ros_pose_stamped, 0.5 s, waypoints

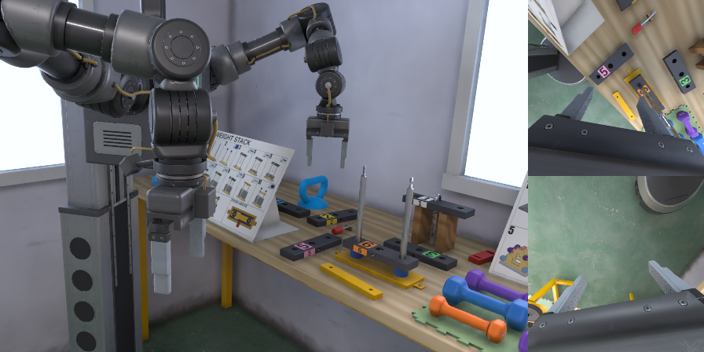R 353 -551 1015, 0 0 -100, 0 100 0, 110. L 472 156 1022, 0 0 -100, 100 4 0, 78. Base. Camera 604 -1134 1308, -22 94 -25, 97 24 3
right_pose: {position: {x: 0.3533, y: -0.5506, z: 1.0151}, orientation: {x: 0.000, y: 1.000, z: 0.000, w: 0.000}}
right_gripper: {position: 0.1100}
left_pose: {position: {x: 0.4721, y: 0.1560, z: 1.0218}, orientation: {x: 0.692, y: 0.722, z: 0.002, w: 0.001}}
left_gripper: {position: 0.0780}
base: {forward: 0.0000, left: 0.0000, turn_left: 0.000}

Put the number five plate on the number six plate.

right_pose: {position: {x: 0.3538, y: -0.5501, z: 1.0152}, orientation: {x: 0.000, y: 1.000, z: 0.000, w: 0.000}}
left_pose: {position: {x: 0.4424, y: 0.1691, z: 0.8331}, orientation: {x: 0.882, y: 0.472, z: 0.000, w: -0.002}}
